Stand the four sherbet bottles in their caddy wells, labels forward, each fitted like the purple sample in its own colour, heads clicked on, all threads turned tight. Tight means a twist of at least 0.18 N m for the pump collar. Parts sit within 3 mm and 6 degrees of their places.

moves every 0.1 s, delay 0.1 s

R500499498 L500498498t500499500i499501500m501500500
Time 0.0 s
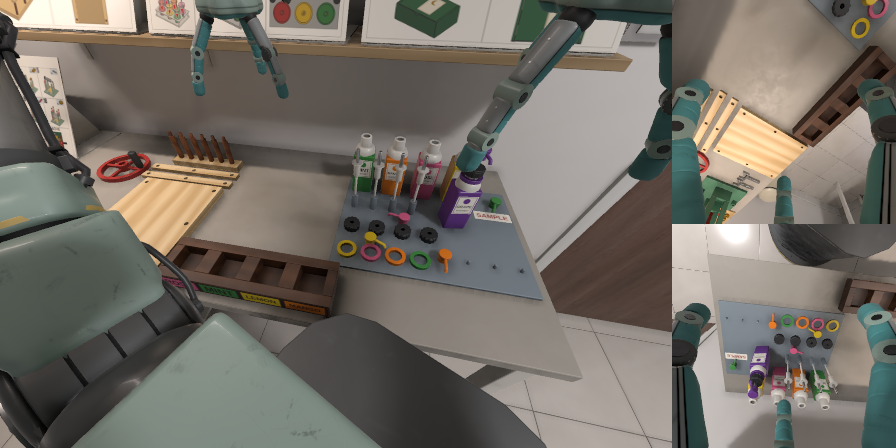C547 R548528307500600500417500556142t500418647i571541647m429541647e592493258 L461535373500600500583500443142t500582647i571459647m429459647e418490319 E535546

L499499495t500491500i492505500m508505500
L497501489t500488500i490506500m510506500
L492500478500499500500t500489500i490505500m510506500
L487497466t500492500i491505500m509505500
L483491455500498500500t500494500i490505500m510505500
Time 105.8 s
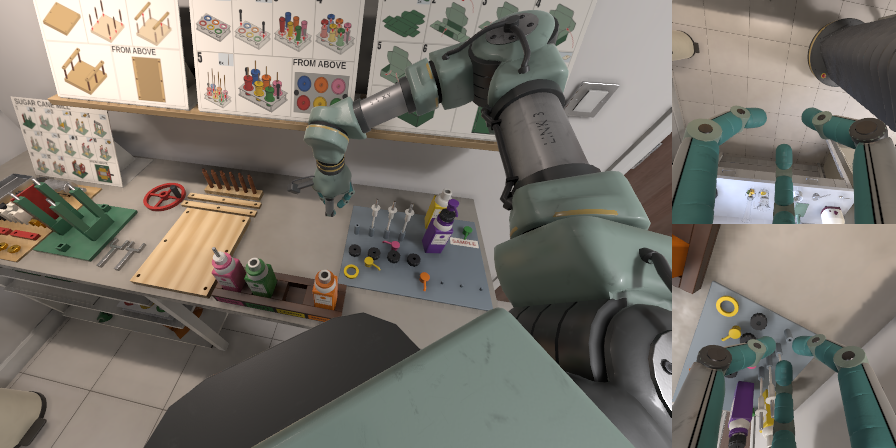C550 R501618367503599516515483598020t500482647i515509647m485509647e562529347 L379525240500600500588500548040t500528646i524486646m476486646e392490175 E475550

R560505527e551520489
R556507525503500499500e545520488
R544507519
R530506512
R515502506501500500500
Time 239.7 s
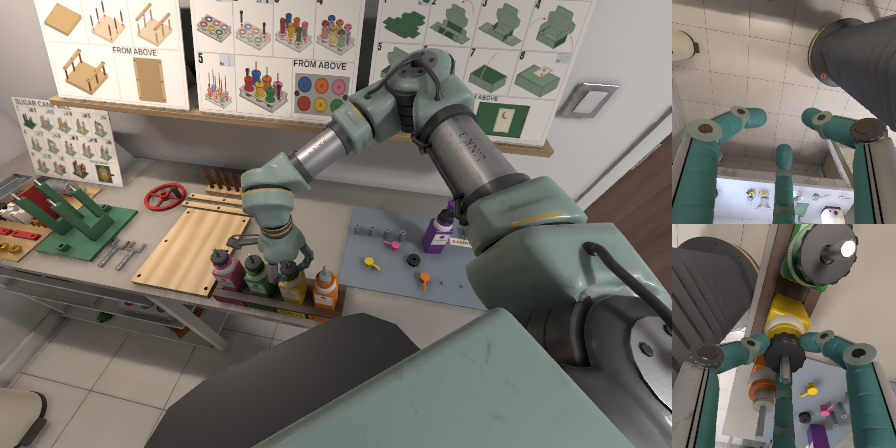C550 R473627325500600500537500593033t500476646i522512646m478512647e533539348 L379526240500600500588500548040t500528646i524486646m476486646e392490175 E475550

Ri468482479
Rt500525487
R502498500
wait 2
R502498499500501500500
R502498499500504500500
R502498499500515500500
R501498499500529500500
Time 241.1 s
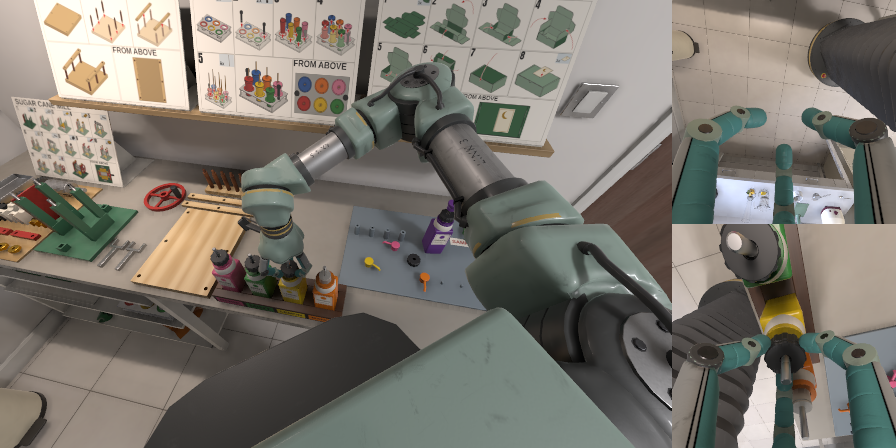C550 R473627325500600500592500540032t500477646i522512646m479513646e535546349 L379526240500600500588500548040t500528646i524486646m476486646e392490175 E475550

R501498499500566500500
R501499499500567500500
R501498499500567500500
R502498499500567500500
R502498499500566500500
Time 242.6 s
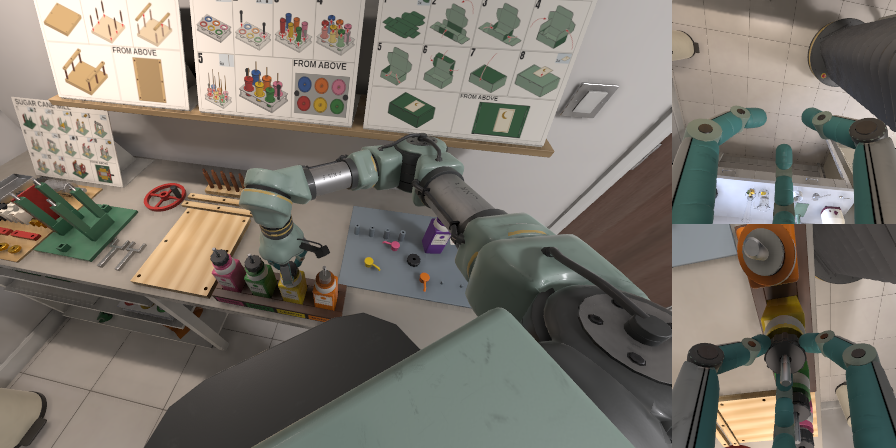C550 R473628325500600500418500443032t500477646i522513646m479513646e539572347 L379526240500600500588500548040t500528646i524486646m476486646e392490175 E475550

R501498500500532500500t500507497i491495496m509494496
R501498500500519500500t500499500i501500500m500501500
R501498499500508500500t500498500i502501500m499501500
R502498499500499500500t500497500i502501500m498501500
R502499499500485500500t500497500i503502500m497501500
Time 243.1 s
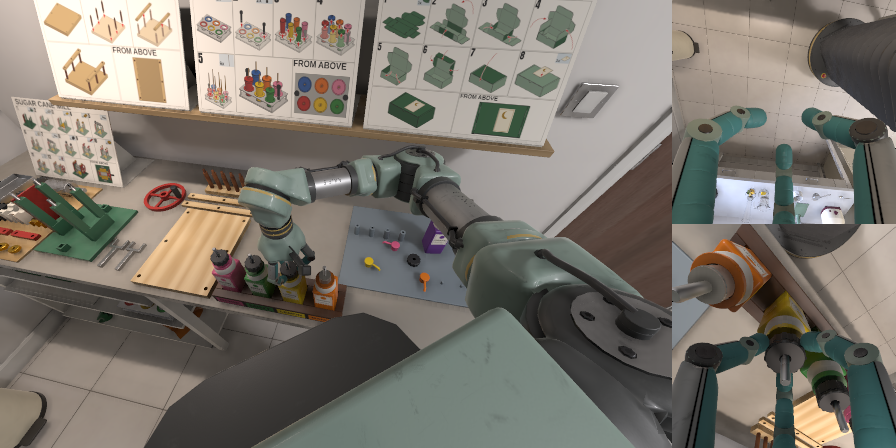C550 R473628325500600500401500487037t500475646i524513647m477514647e539576346 L379526240500600500588500548040t500528646i524486646m476486646e392490175 E475550

R502499499500471500500t500495500i504502500m495502500
R501499499500455501500i503502500
R501499500500443501500t500497500m498501500
R501499500500436500500
R502499500501434500500
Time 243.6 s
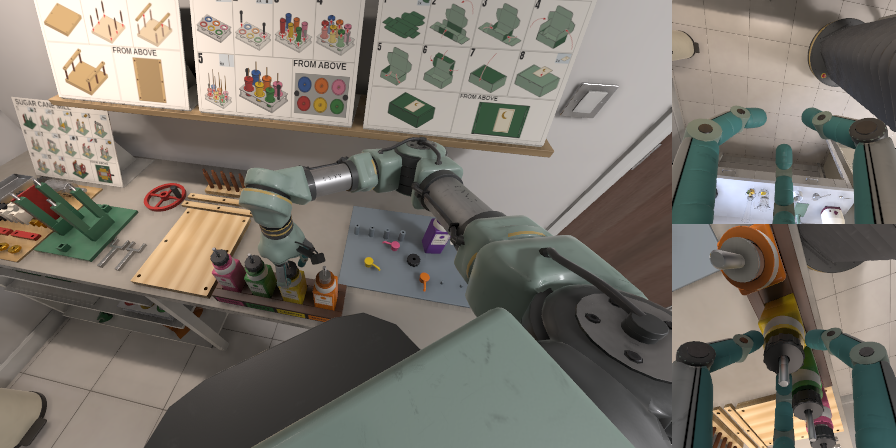C550 R473628325500600500424500435047t500469646i528516647m472516647e539570348 L379526240500600500588500548040t500528646i524486646m476486646e392490175 E475550

R502498499501434500500
R502498499500434500500
R501498499500434500500
R501499500500434500500
R501499500500434500500
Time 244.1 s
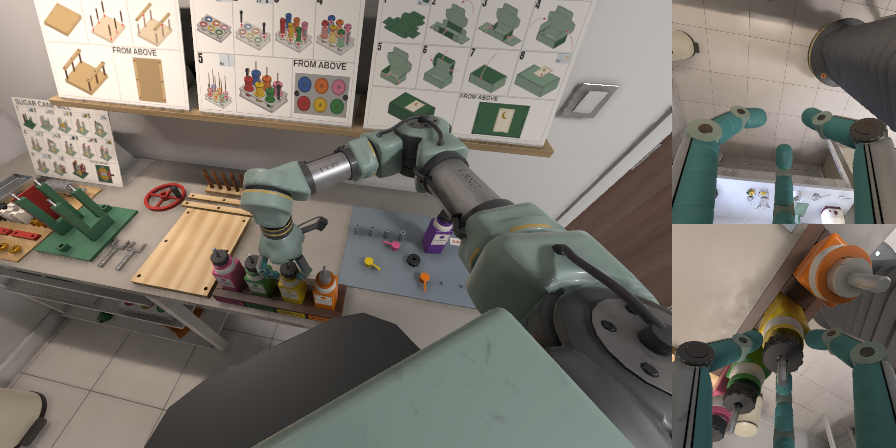C550 R473628325500600500505500400048t500469646i528516647m472516647e538561349 L379526240500600500588500548040t500528646i524486646m476486646e392490175 E475550

R501499500500434500500
R501499499500434500500
R501499499500434500500
R502498499500433501500
R502498500500433501500
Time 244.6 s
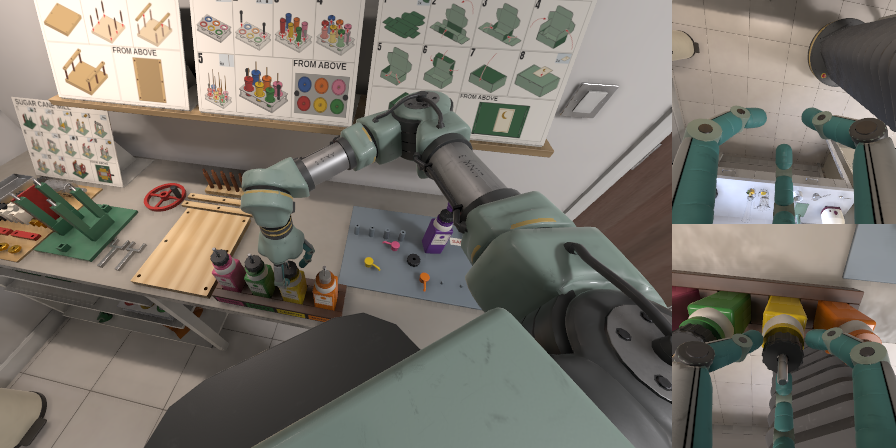C550 R473628325500600500592500460048t500469646i528516647m472516647e536550350 L379526240500600500588500548040t500528646i524486646m476486646e392490175 E475550

R502498500500434500500
R501499499500434500500
R501499499500434500500
R501499499500435500500
R501499500500442500500
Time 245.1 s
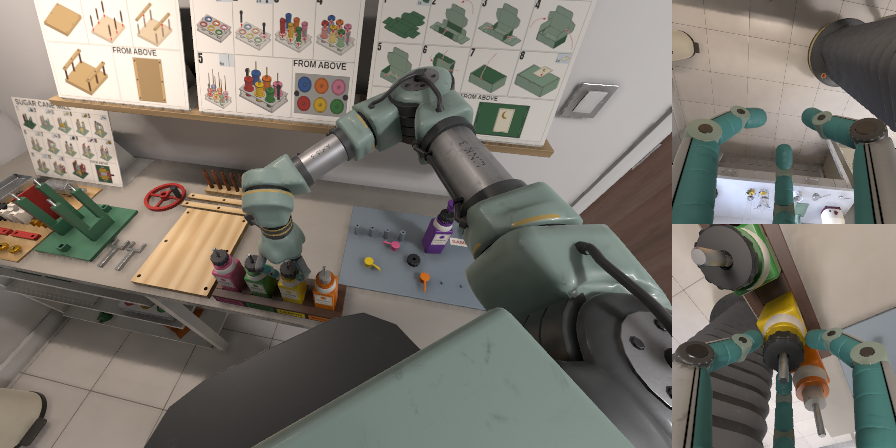C550 R473628325500600500582500557048t500469646i528516647m472516647e534542349 L379526240500600500588500548040t500528646i524486646m476486646e392490175 E475550

R501498500500453501500t500504500i496498500m504498500
R502499499500468501500m505497500
R502499499500481500500t500504500i496498500m505497500
R502499499500491500500t500504500i496498500m505497500
Rt500504500i499499500m505497500
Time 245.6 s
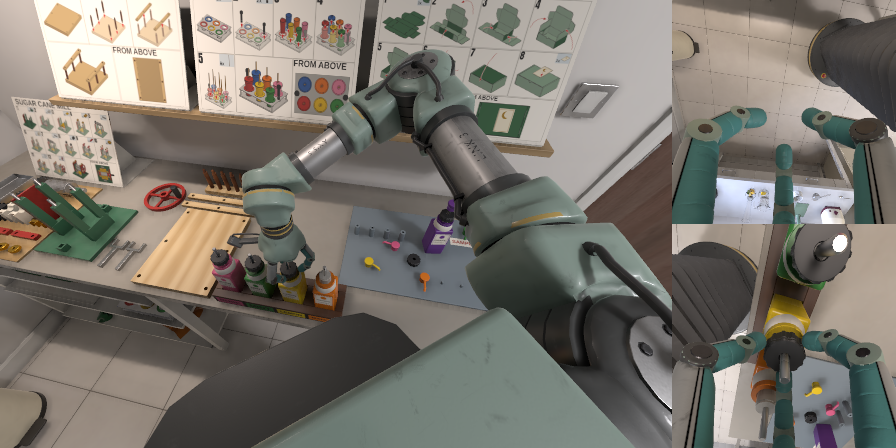C550 R473628325500600500539500592040t500472646i525514647m476514647e533539349 L379526240500600500588500548040t500528646i524486646m476486646e392490175 E475550

Rt500499500m505497500
Rt500505498i492495497m508496496
Rt500515494i480488491m519489490
R501499500500503500500t500520492i475486487m523487486
R501499500500514500500t500519492
R501499499500528500500m523487486
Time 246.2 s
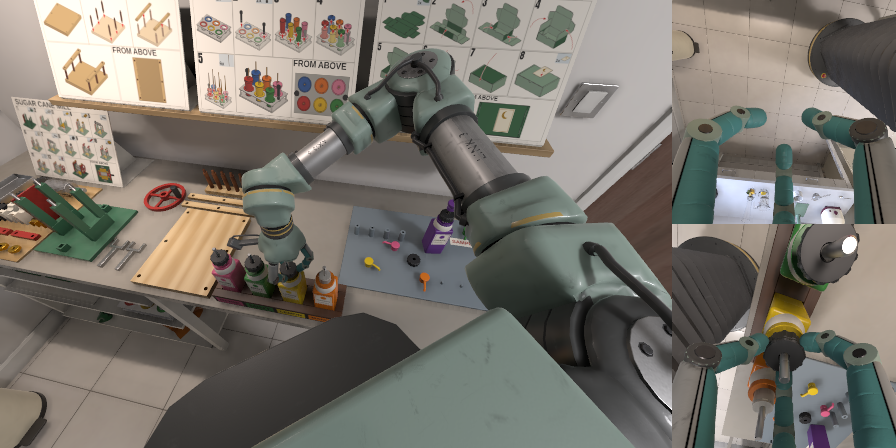C550 R473628325500600500537500593033t500475646i522513646m480512647e533539348 L379526240500600500588500548040t500528646i524486646m476486646e392490175 E475550

R501499499500543500500t500519491i476486486m524486486
R502499499500554500500i475485486m524486485
R502499500500559500500t500520491m525486485
R502499500500561500500i474485485m525485484
R501499500500562500500t500521490i474484484m526485484
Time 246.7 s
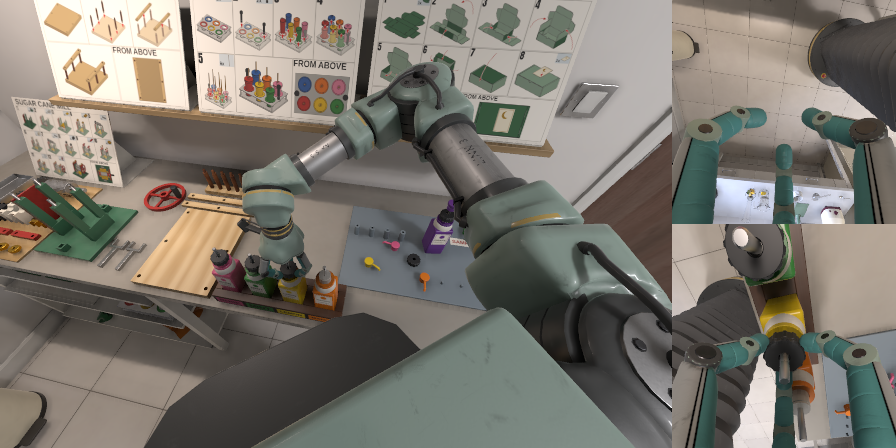C550 R473628325500600500585500553033t500476646i522513646m480512646e534544349 L379526240500600500588500548040t500528646i524486646m476486646e392490175 E475550

R501499499500562500500i473484484
R502499499500562500500i472484483m527484482
R502499499500562500500t500522489i472483483
R502499500500562500500i471483482m528484482
R502499500500562500500t500523488m528484481
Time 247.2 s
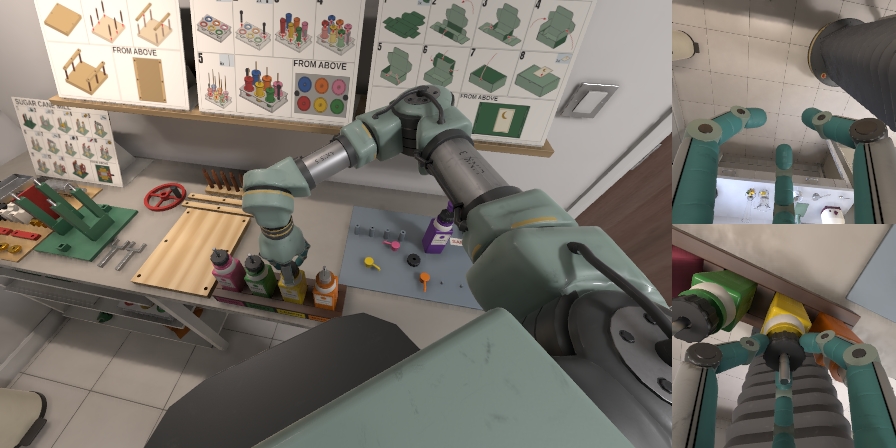C550 R473628325500600500592500462032t500476646i522513646m480511646e537552350 L379526240500600500588500548040t500528646i524486646m476486646e392490175 E475550

R502499499500562500500i470482481m529483481
R502499499500562500500t500524488m529483480
R501499499500557500500i469482480m530482480
R501499500500550500500t500524487i469481479m530482479
R501499500500541500500
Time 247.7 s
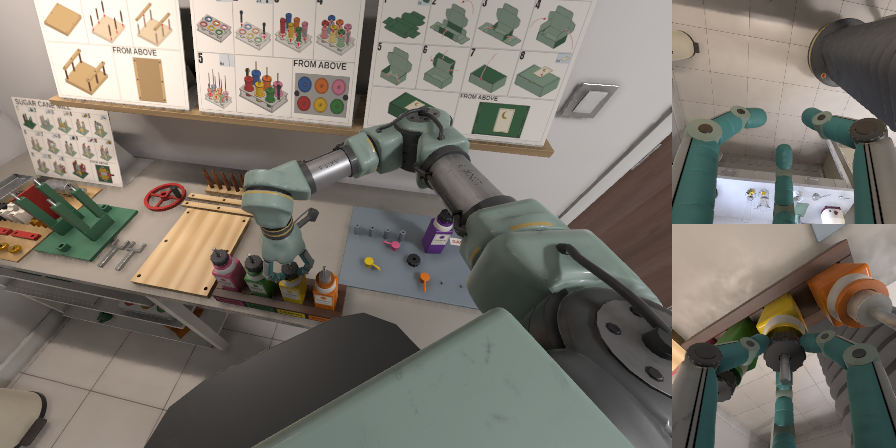C550 R473628325500600500517500401032t500476646i522513646m480512646e539562349 L379526240500600500588500548040t500528646i524486646m476486646e392490175 E475550

R502499499500533500500
R502499499500528500500
R502499499500525500500
R502499500500525500500
R501499500500525500500
